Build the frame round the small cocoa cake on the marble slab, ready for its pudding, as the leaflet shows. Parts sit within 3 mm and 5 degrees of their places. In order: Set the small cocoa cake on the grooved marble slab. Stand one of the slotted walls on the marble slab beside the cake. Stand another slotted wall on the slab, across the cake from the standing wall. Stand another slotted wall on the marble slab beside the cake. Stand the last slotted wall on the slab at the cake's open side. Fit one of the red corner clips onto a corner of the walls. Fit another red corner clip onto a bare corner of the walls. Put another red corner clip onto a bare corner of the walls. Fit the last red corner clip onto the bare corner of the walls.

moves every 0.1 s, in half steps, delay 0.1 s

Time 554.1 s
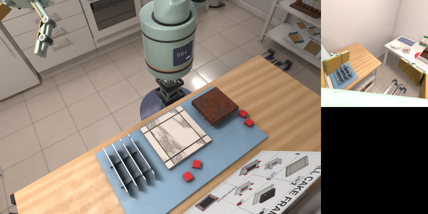C553 R392592369486550415403509521176e454446467

hold
B500502502
B500509506
B500518512
B500528519
B501536525
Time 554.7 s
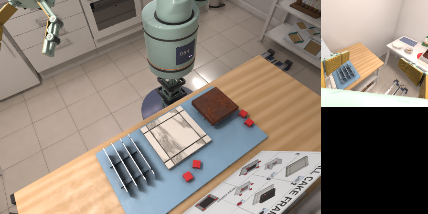C553 R402592369490551414402509517176e461446469

B502543529
B502550534
B504556538
B507561541
B509564543
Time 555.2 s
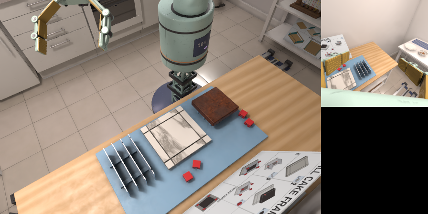C553 R439592371499550414401509506176e482446476

B511566545
B513566546
B515565546
B517562544
B519559541
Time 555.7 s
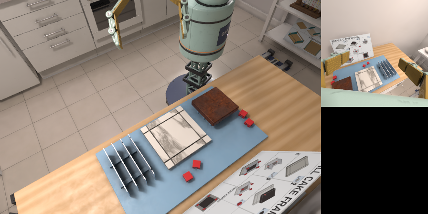C553 R501592378515551415401508488176e528446492

B519554539
B518548535
B517542531
B516534526
B513527521
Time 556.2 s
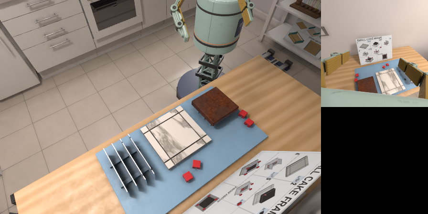C553 R542592386524551417403508477176e553446501

B509519515
B506510508
hold
hold
hold
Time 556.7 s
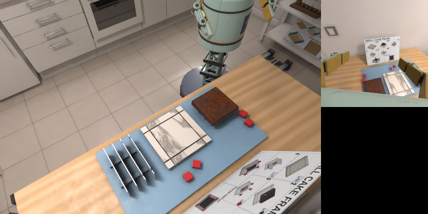C553 R555592388528550418404508473176e564446504

hold
hold
hold
hold
R498518501503498501500
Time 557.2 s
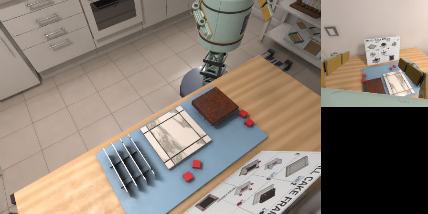C553 R555592388528550418404509472176e563446504

R499538503506496504500
R496564502510492507500
R496582506512488508500
R494596505513488509500
R494602505516488510500
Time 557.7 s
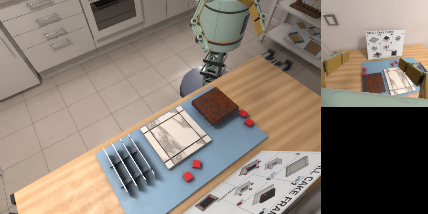C553 R554608389531557424406506466176e557451496

R494604507517488512500
R494602507518488511500
R494602507518488511500
R494602507517488514500
R494602507517488514500
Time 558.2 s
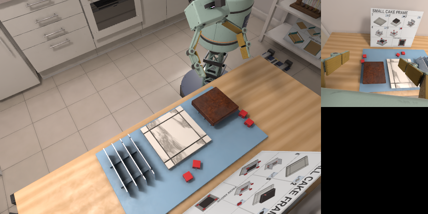C553 R552639391534571438411502454176e544466474

R494600507517488512500
R494596505517490512500
R496588506516490510500
R498566505513492509500
R495544504510496507500
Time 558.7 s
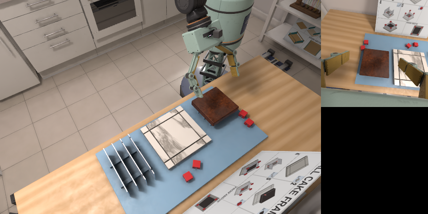C553 R551663392533581452417501444176e538480458

R499518503
hold
hold
R500500500501500502500
R499504498501500502500
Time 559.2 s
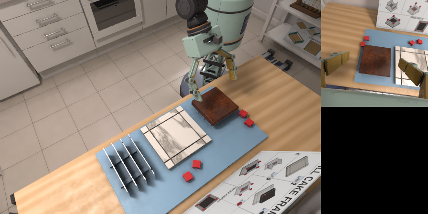C553 R551665392532583453417500444176e538481457

R500516491
R502534481500502500500
R501554473
R500564476498502501500
R498558486498504501500
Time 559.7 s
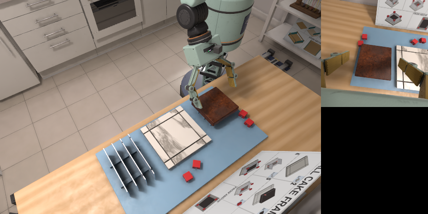C553 R551676388532583454417501444176e536491448

R500544496
R500522500
hold
R499500503
R498500501500500500460
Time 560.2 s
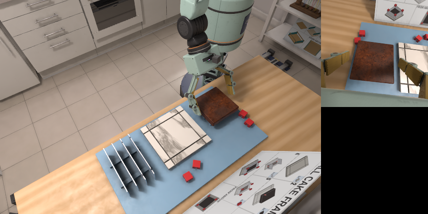C553 R551682387531582453416500446176e534496444

R500502500500500500460
R500500500500500500460
R500500500500500500460
R500500500500500500464
R500500500
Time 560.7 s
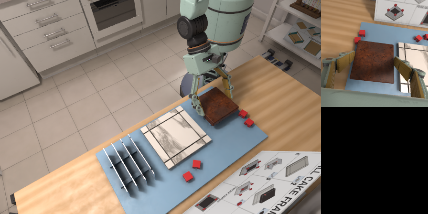C553 R551682387531582453416500445143e534496444

hold
hold
hold
hold
hold
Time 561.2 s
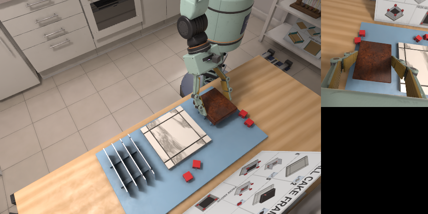C553 R551682387531582453416500445126e534496444

R500484500
R494468496
R469464479500500500497
R442474460500500500496
R423488447500498500509
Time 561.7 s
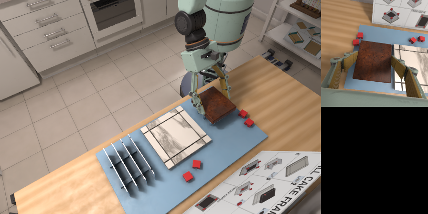C553 R545676383531583453416501445125e534492448

R415494444498500501500
R412500441
R413500441
R413500441
R413498441
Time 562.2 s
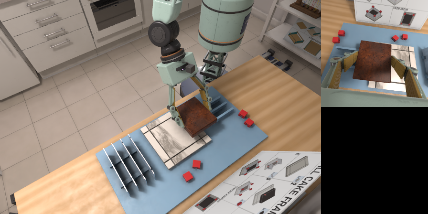C553 R521676367532583454417502444125e523500448

R419500443496502502500
R428506449
R454518466
R480526485
R496518495
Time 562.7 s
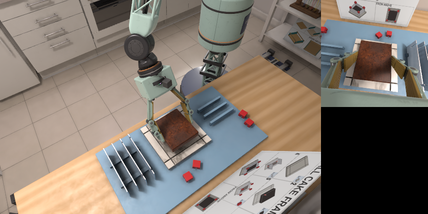C553 R506679356533583454417502444125e516508445

R500506500
hold
hold
R503514501
R501524502
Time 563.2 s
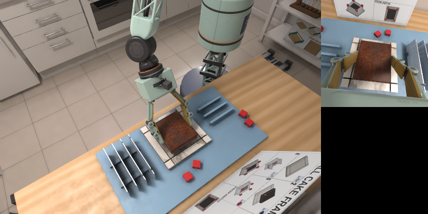C553 R506681356531582453416500445125e515510444

R501520502
hold
hold
hold
R500502500500500500537
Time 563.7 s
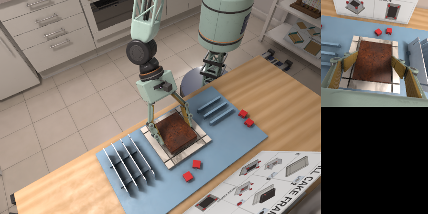C553 R506684357531582452416500445125e514512443

hold
hold
hold
hold
hold
